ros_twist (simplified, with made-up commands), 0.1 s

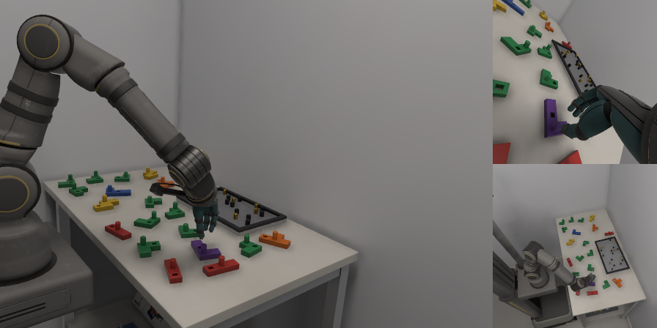R 419 -118 67, 6 5 -100, 86 50 8, 23, tips 13 21 105, 20 57 106, 5 57 105. Base. Camera -62 -772 435, 65 72 -25, 75 -66 7

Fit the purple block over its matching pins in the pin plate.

twist: {linear: {x: -0.003, y: -0.002, z: -0.014}, angular: {x: 0.00, y: 0.00, z: 0.00}}
gripper: {position: 0.023}
thumb: {thumb_x: 0.000, thumb_y: 0.000, thumb_z: 0.000}
index: {index_x: 0.000, index_y: 0.000, index_z: 0.000}
middle: {middle_x: 0.000, middle_y: 0.000, middle_z: 0.000}
cmd_vel: {linear: {x: 0.000, y: 0.000}, angular: {z: 0.00}}
